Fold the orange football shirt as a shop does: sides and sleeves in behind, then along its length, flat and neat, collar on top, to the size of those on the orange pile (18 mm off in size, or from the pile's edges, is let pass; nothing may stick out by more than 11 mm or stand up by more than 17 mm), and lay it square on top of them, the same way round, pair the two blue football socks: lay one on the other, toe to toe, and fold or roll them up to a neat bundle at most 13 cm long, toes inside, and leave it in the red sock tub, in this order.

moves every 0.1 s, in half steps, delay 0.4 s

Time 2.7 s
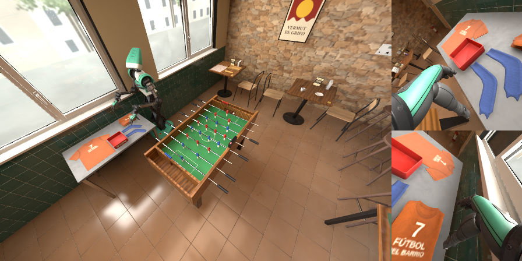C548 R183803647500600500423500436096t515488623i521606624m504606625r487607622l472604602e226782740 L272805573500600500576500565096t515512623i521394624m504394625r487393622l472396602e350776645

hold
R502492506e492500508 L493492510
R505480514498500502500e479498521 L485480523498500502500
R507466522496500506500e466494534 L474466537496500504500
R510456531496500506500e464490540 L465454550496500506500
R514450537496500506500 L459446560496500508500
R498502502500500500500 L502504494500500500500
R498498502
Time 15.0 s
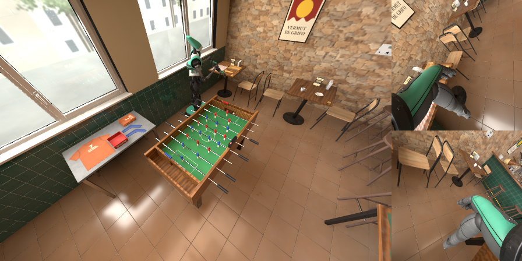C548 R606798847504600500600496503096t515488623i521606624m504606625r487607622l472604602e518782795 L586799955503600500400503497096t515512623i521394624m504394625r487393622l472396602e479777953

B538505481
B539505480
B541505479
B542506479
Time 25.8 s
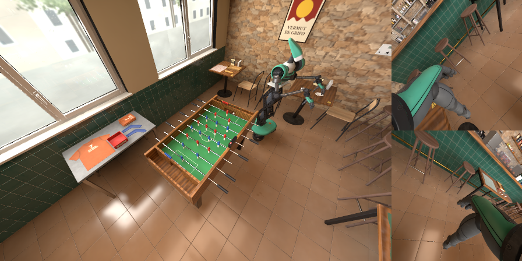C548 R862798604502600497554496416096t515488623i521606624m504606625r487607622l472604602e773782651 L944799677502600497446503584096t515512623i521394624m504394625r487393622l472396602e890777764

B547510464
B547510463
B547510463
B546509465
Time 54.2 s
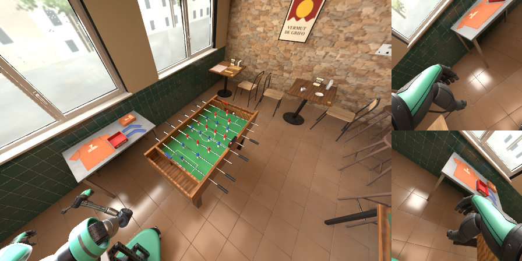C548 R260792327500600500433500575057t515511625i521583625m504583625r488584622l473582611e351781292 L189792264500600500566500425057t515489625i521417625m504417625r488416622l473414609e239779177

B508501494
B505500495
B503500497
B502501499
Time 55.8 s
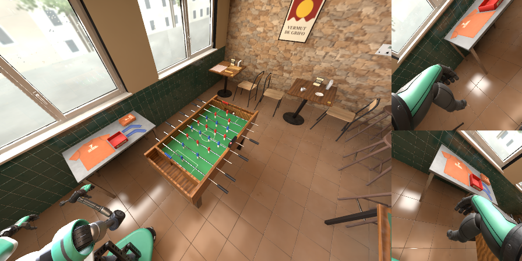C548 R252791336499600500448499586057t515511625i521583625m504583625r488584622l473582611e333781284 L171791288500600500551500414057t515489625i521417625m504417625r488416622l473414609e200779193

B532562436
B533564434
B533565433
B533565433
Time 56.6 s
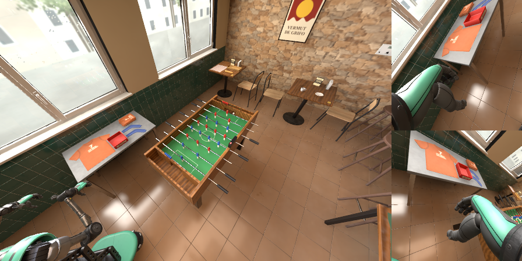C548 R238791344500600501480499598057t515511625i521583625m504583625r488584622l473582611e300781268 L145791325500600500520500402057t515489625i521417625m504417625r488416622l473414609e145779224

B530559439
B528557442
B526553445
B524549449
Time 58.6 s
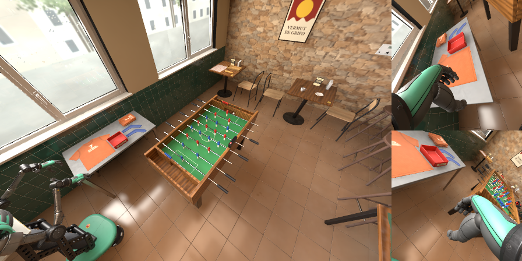C548 R223792364500600501537499593057t515511625i521583625m504583625r488584622l473582611e229781269 L135791400500600501463500407057t515489625i521417625m504417625r488416622l473414609e076779318

B507555467
B507556466
B507557465
B507557465
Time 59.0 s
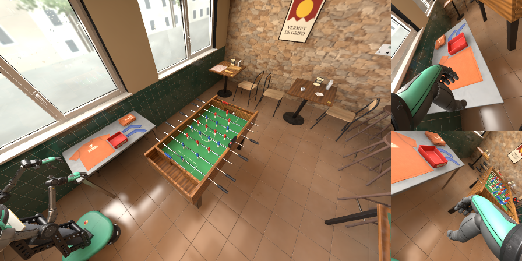C548 R212792369500600501544500590057t515511625i521583625m504583625r488584622l473582611e211781272 L127791411500600500455500411057t515489625i521417625m504417625r488416622l473414609e063779334

B507555466
B506552469
B505548472
B505542475
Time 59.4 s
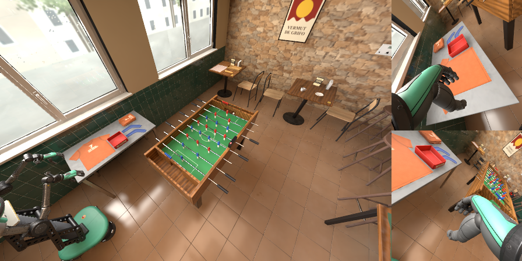C548 R200791375500600500553499585057t515511625i521583625m504583625r488584622l473582611e189781278 L120792425501600500446500416057t515489625i521417625m504417625r488416622l473414609e048779355

B504535478
B503528482
B502521487
B501513493
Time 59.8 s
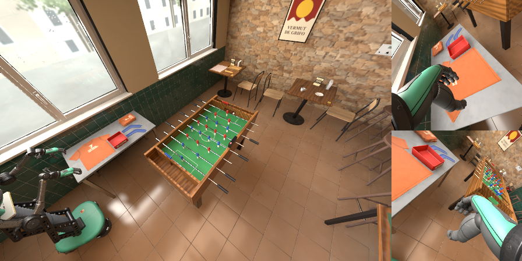C548 R191792381500600500561500580057t515511625i521583625m504583625r488584622l473582611e172781285 L115792439501600500439500421057t515489625i521417625m504417625r488416622l473414609e038779374

B501507498
B506511500
B513523500
B517533500
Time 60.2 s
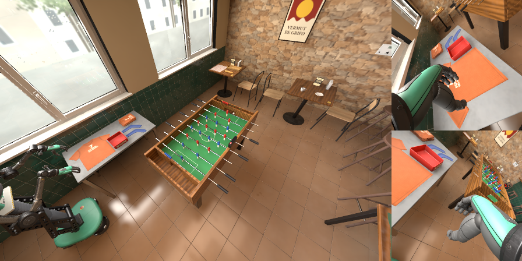C548 R186792384500600500564500577057t515511625i521583625m504583625r488584622l473582611e164781289 L114792446501600500435500424057t515489625i521417625m504417625r488416622l473414609e034779383

L493510518498500500500 B517534500
B512524500
L498498498
B500501500
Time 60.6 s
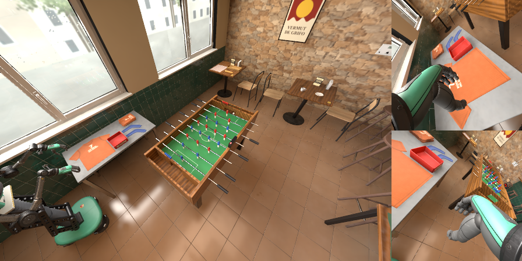C548 R185791387500600501564499576057t515511625i521583625m504583625r488584622l473582611e162781294 L113790448500600501435501424057t515489625i521417625m504417625r488416622l473414609e032779388

hold
B500500500
B502503500
L491508518 B503506500
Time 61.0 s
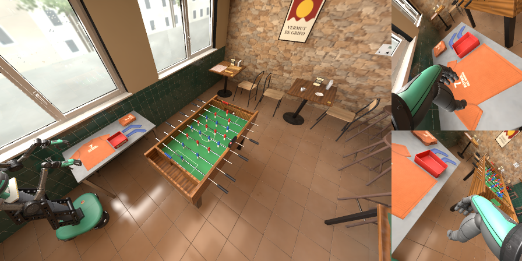C548 R178792403501600499564500577057t515511625i521583625m504583625r488584622l473582611e158781305 L106793465501600499435499424057t515489625i521417625m504417625r488416622l473414609e027779399

B503507500
B503506501
B503506500
B503506500
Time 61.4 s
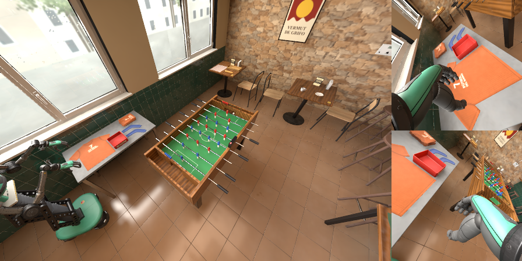C548 R180791398500600501564499576057t515511625i521583625m504583625r488584622l473582611e158781305 L108791460500600501435501424057t515489625i521417625m504417625r488416622l473414609e028779399

B504507500
B504507500
B505508500
B505509500
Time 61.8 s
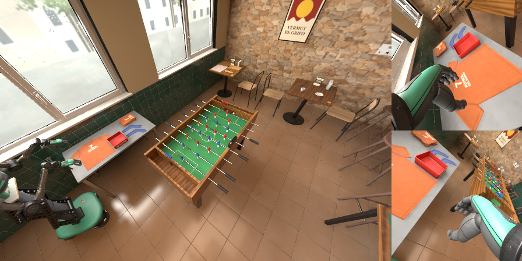C548 R178792403500600500564500577057t515511625i521583625m504583625r488584622l473582611e156781308 L106792464500600500435500424057t515489625i521417625m504417625r488416622l473414609e026779402

B505510500
B504510500
B504509500
B505509500
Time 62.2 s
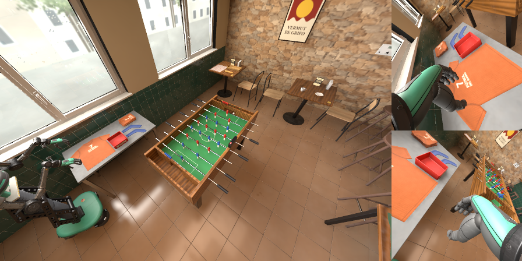C548 R177792406500600500564500577057t515511625i521583625m504583625r488584622l473582611e155781311 L105792468500600500435500424057t515489625i521417625m504417625r488416622l473414609e025779405

B505510500
B505510500
B505510500
B505509500
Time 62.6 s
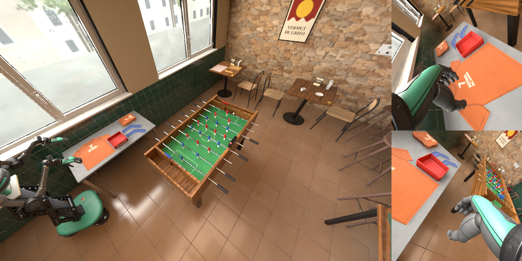C548 R175792411500600500564499577057t515511625i521583625m504583625r488584622l473582611e153781316 L103792472500600500435500424057t515489625i521417625m504417625r488416622l473414609e023779410

B505509500
B505509500
B504509500
B504508500
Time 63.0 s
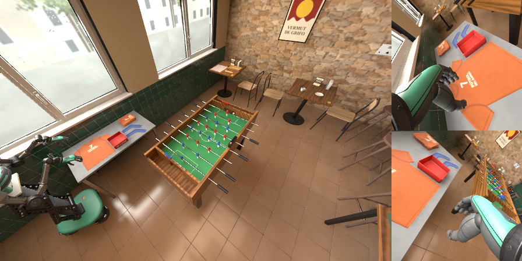C548 R173792415500600500564500577057t515511625i521583625m504583625r488584622l473582611e151781320 L101792476500600500435500424057t515489625i521417625m504417625r488416622l473414609e021779413

B504507500
B504507500
B503506500
B503506500
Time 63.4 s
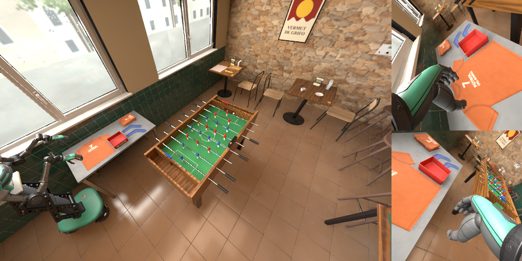C548 R172792419500600500564500577057t515511625i521583625m504583625r488584622l473582611e149781324 L099792481500600500435500424057t515489625i521417625m504417625r488416622l473414609e019779418

B502505500
B502504500
B502503500
B501503500
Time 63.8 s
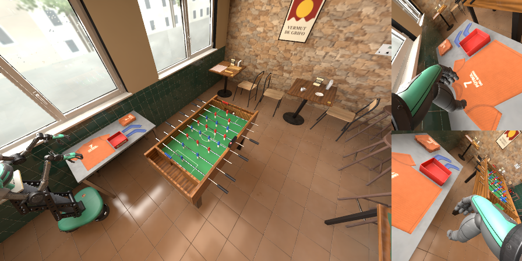C548 R171792422500600500564500577057t515511625i521583625m504583625r488584622l473582611e149781327 L098792483500600500435500424057t515489625i521417625m504417625r488416622l473414609e018779421

hold
hold
hold
hold
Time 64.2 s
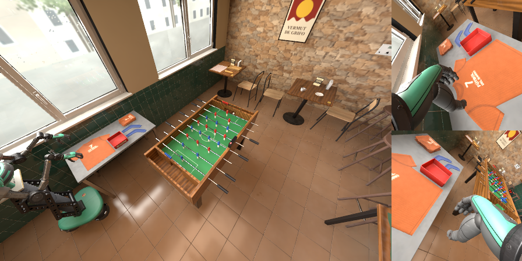C548 R170791424500600500564499577057t515511625i521583625m504583625r488584622l473582611e148781329 L097792485500600500435500424057t515489625i521417625m504417625r488416622l473414609e018779423

hold
hold
hold
hold
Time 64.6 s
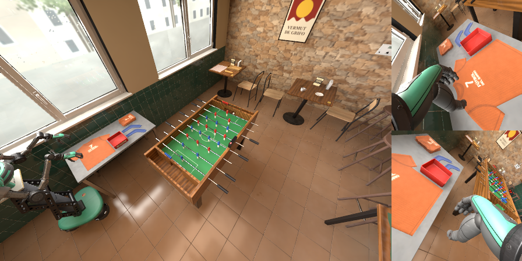C548 R169792424500600500564499577057t515511625i521583625m504583625r488584622l473582611e147781329 L097792485500600500435500424057t515489625i521417625m504417625r488416622l473414609e017779423

hold
hold
hold
hold
hold
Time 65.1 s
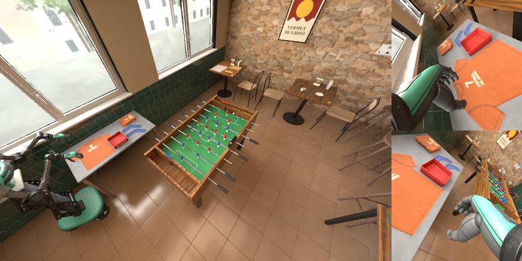C548 R169792424500600500564499577057t515511625i521583625m504583625r488584622l473582611e147781329 L097792485500600500435500424057t515489625i521417625m504417625r488416622l473414609e017779423

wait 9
R500504500 L500504500
R500512500e496514502 L500512500e498510502
R500524500e494528504 L500524500e498524504
R500536500e494542504 L500536498e498538504
R500542500e494548504 L500542500e498542504
R500550500e492550502 L500550500e496544502
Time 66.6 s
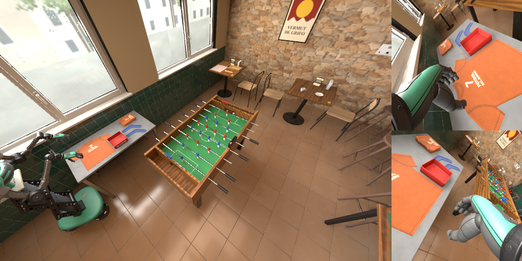C548 R169792424500600500564500577057t515511625i521583625m504583625r488584622l473582611e147781329 L097792485500600500435500424057t515489625i521417625m504417625r488416622l473414609e017779423

R500552500e492550500 L500552500e496544500
R500544500e496546502 L500546500e498544502
R500540500e498546504 L500540500e500542504
R500540500e498546504 L500540500e500542504
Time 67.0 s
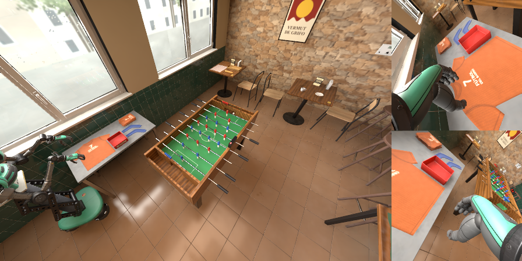C548 R169801424500600500564500577057t515511625i521583625m504583625r488584622l473582611e146789329 L097801485500600500435500424057t515489625i521417625m504417625r488416622l473414609e016786423

R500542500e498546504 L500542500e500542504
R500542500e498546504 L500542500e500544504
R500544500e498546504 L500542500e500544504
R500540500e500546504 L500540500e500544504
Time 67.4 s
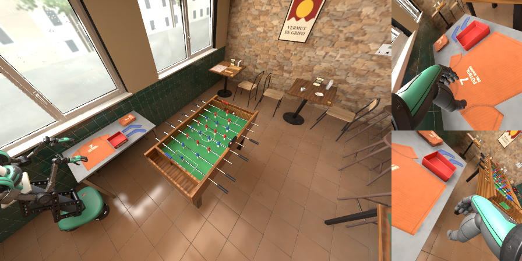C548 R169812424500600500564500577057t515511625i521583625m504583625r488584622l473582611e144802329 L097812485500600500435500424057t515489625i521417625m504417625r488416622l473414609e016797423

R500540500e500546504 L500538500e500542506
R500544500e498546504 L500542500e500544504
R500544498e498546504 L500544500e500544504
R500542500e500546504 L500544498498500500500e500544504
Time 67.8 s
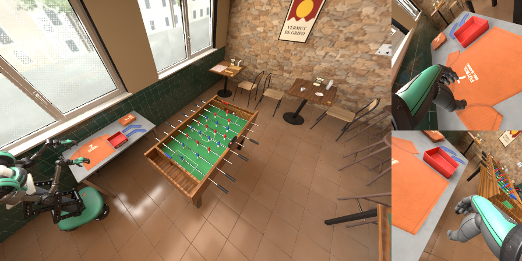C548 R169822424500600500564500576057t515511625i521583625m504583625r488584622l473582611e144812330 L097822485500600500435500424057t515489625i521417625m504417625r488416622l473414609e015807424

R500540500e500546506 L500540498e500542506
R500540500e498546506 L500540500e500542506
R500540500e498548506 L500540500e498542504
R500536500e498548508 L500536500e500542506
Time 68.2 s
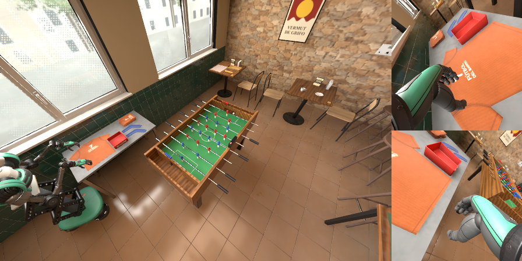C548 R169831424500600500564500576057t515511625i521583625m504583625r488584622l473582611e144822330 L097831485500600500435500424057t515489625i521417625m504417625r488416622l473414609e015816425

R500528500e499546512 L500528500e499542510
R500516500e499534512 L500516500502500500500e500530508
Re498516506 L500504500e498512504
hold
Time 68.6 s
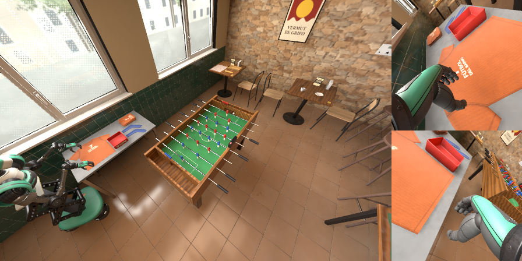C548 R169840424500600500564500576057t515511625i521583625m504583625r488584622l473582611e143833331 L097840485500600499435500424057t515489625i521417625m504417625r488416622l473414609e015826426

R498500498
hold
hold
R495504510 L491502514
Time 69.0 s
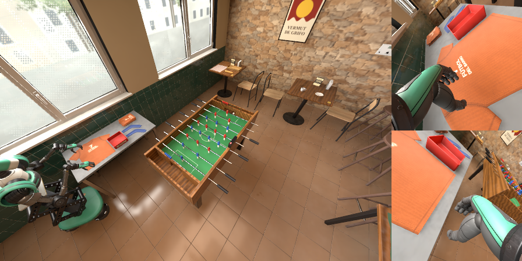C548 R170841424500600501564499576057t515511625i521583625m504583625r488584622l473582611e143837333 L097841486500600501435501424057t515489625i521417625m504417625r488416622l473414609e015829427

R491504520e513494513 L481502527
R484504529e527490515 L470504537
R482506535e533488520 L466508544
R480512537498500502500e527488523 L464512548498500502500
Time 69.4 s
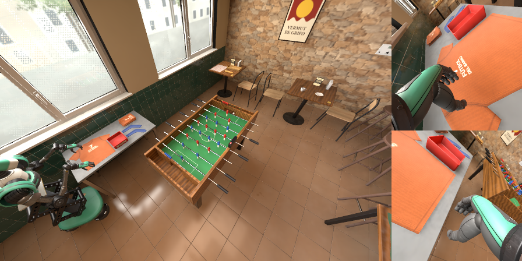C548 R169841424500600500564499577057t515511625i521583625m504583625r488584622l473582611e143837334 L096841486500600500435500424057t515489625i521417625m504417625r488416622l473414609e014829427

R480516539e515490525 L466516548
R478520539e511490525 L466518546500498502500
R478524537500498502500e517490521 L466522542
R478526533e521488517 L470524537
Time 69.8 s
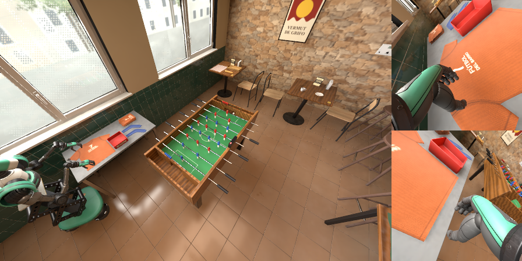C548 R165843431500600500564500576057t515511625i521583625m504583625r488584622l473582611e149835338 L089843495500600499435500424057t515489625i521417625m504417625r488416622l473414609e012827429

R480526529e519488515 L476526533498500500500
R483530525500500500500e507494512 L481530527
R485534519 L483534521500498502500
R485532515 L489534513
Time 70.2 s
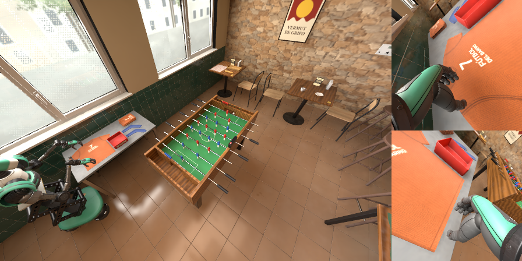C548 R161848439499600499564502577057t515511625i521583625m504583625r488584622l473582611e152832343 L082847504499600499436499423057t515489625i521417625m504417625r488416622l473414609e010826430

R489528511500500502500e502498502 L494528508
R496518506e510494501 L496516504
R500506500500500500500
L500502500
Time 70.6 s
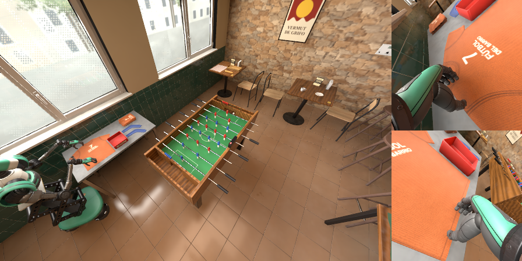C548 R157854444499600498564502577057t515511625i521583625m504583625r488584622l473582611e152832345 L079854509498600498436497423057t515489625i521417625m504417625r488416622l473414609e010826430

hold
R500500500
R500502500 L500502500
R500506500 L500504500
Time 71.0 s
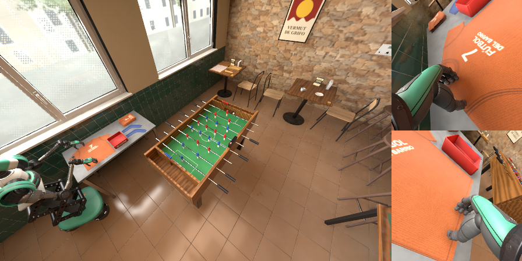C548 R156857445499600498564502577057t515511625i521583625m504583625r488584622l473582611e153831345 L078856510498600498436497423057t515489625i521417625m504417625r488416622l473414609e010826429

R500506500 L500506498
R500506500 L500506498
R500506500 L500506500
R500506498 L500508500
R500506498 L500508500
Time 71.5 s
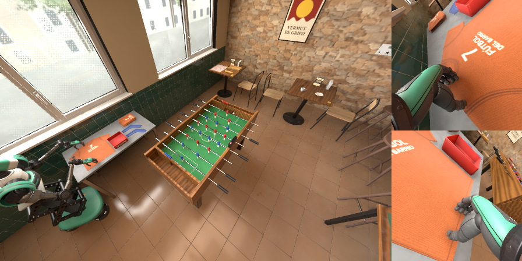C548 R156857445498600498564502577057t515511625i521583625m504583625r488584622l473582611e153831345 L078857510498600498436497423057t515489625i521417625m504417625r488416622l473414609e010826429

R500508500
hold
L500508500
hold
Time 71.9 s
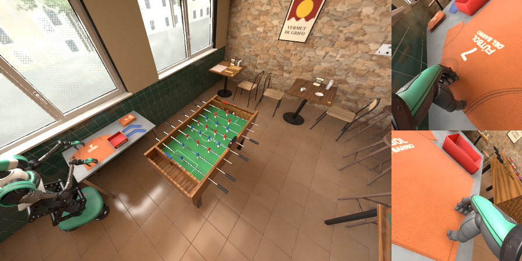C548 R157858445499600499564502577057t515511625i521583625m504583625r488584622l473582611e153831344 L078858510498600499436498423057t515489625i521418625m504417625r488416622l473414609e010826429

Lm500500501
Rm500501501
Li500499501
hold
R500508500
Ri500501501 Li500498500
Rl499503498 Lm499500500
Rl499503498
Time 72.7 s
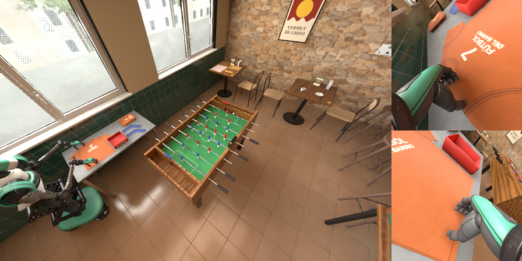C548 R156858445499600499564501577057t515511625i521583625m504583625r488584622l473582611e153831344 L078858510499600499436499423056t515489625i521418626m504417625r488416622l473414609e010826428

Ri500501500l499503498
Rl499504498
R500508500500500500500l499504498 L500508500500500500500
R500506500500500498500l499504498 L498508500502500498500i501498500
R500506498502500498500 L498508498502500498500m500500501
R500506500502500498500 L498508498502500498500
Ri500501499m500501500
R500508500 L500508500i500499499m501500500
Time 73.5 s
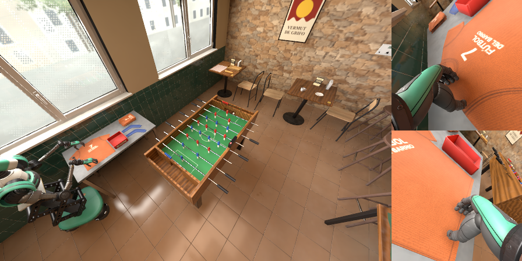C548 R156858445500600500564500577057t515511625i521583626m504583625r488584622l473582611e153832344 L078858510500600500436500423056t515489625i521418626m503417625r488416622l473414609e009826427

R502508500500500500500i500500499
Rt500499500 Li499500500
Ri500499501
Lt500501500i500501501
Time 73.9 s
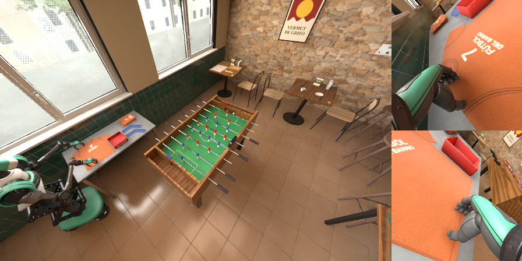C548 R156858445501600501564498577057t515511624i521583625m504583626r488584622l473582611e153832343 L078858509501600502436502423057t515489624i522416626m503417626r488416622l473414609e009827426

Li500501500
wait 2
Rt500505500i500496500m500495500r500495500l499504498 Lt500495500i500505500m500505500r500505500l500505500
R500506500498500500500
Ri500496500m500495500r500495500 L500506500498500500500i500505500m500505500r500505500l500505500
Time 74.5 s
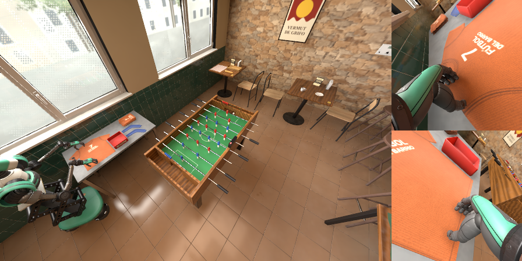C548 R156858445501600502564498577057t515511624i521583626m504583625r488584622l473582611e153832343 L078858509501600502436502423057t515489624i521417625m504417625r488416622l473414609e009827427

R502506500t500505500i500494500m500495500r500495500 Lt500495500i500505500m500505500r500505500l500505500
Rt500505500m500495500r500495500 Li500505500m500505500r500505500l500505500
R502508500i500494500m500495500r500495500 L498508500t501496500i500505500m500505500r500505500l500505500
Rt500504500i500493499m500495500r500495500l500508498 Lt501496500i500505500m500505500r500505500l500505500
Rt501504500i500493499m500495500r500495500 Lt500495500i500505500m500505500r500505500l500505500
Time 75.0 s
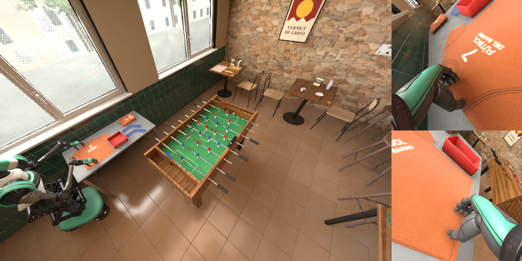C548 R156858445501600501564499577050t515513624i521579626m504579625r488579622l473583611e153832343 L078858509501600501436502423050t514486624i521421625m504422625r488422622l473420609e009827427

R502506500t501505500i500494500m500495500r500495500 Lt500495500i500505500m500505500r500505500l500505500
Ri500495500m500495500r500495500 Lt500495500i500505500m500505500r500505500l500505500
R502508500t500505500i500496500m500495500r500495500 Lt500495500i500505500m500505500r500505500l500505500
Rt500505500i500494500m500495500r500495500 Lt500495500i500505500m500505500r500505500l500505500
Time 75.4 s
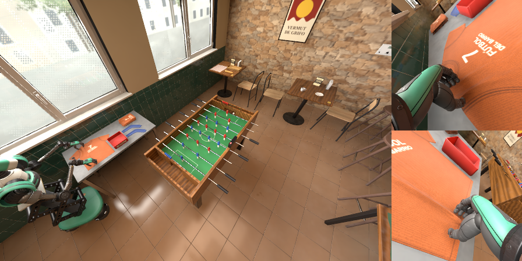C548 R156858445501600501564499577040t514516624i521571625m504572625r488572622l473588610e153832343 L078858509501600501436502423040t515483624i521428625m504428625r488429622l473427609e009827427

R502506500i500495500m500495500r500495500 L500506502t500494500i500506500m500505500r500505500l500505500
Rt500505500i500495500m500495500r500495500 Lt500494500i500506500m500505500r500505500l500505500
Rt500505500i500494500m500495500r500495500 L500508500t500494500i500506500m500505500r500505500l500505500
Rt500505500i500494500m500495500r500495500 Lt500494500i500506500m500505500r500505500l500505500
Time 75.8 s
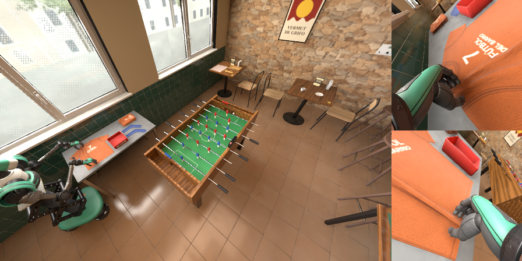C548 R156858445501600501564499577031t515519624i521565625m504566625r488566622l473590609e153832343 L078858509501600501436502423030t515479624i521433626m504434625r488435622l473433609e009827427

Rt500506500i500494500m500495500r500494500 Lt500494500i500506500m500505500r500505500l500505500
Rt500506500i500494500m500495500r500494500 Lt501494500i500506500m500505500r500505500l500505500
R502508500t500506500i500494500m500495500r500494500 Lt500494500i500506500m500505500r500505500l500505500
Rt500506500i500493499m500495500r500494500 Lt500493500i500507500m500505500r500505500l500505500
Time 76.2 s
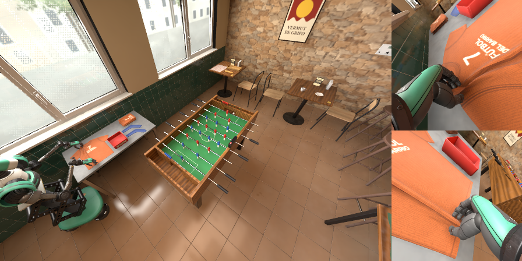C548 R156858445501600501564499577021t515523625i521559626m504560625r488560622l473590609e153832343 L078858509501600501436502423018t514473625i521440626m504440625r488441622l472439609e009827427

Rt500506500i500493498m500495500r500494500 Lt500493500i500507499m500505500r500505500l500505500
Rt500506500m500495500r500494499 Lt500493499i500507498m500505499r500506500l500505500
Rt500502500i500496499m500494500 Lt500496499m500506500l500504500
R502506500t501510497i500496499m500498499 L500508502
